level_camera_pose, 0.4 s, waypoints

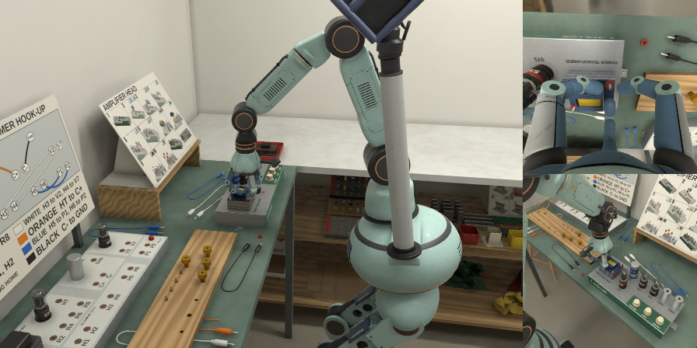R -54 706 1357, 0 100 0, -63 0 -77, 22, tips 0 -19 133, 17 10 132, -17 10 133. Base. Camera 1668, -1 42 91, 100 1 0
R486677589500600500437500423022t500500500i500500500m500500500 B500500500

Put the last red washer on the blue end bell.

R486670589500600500437500423022
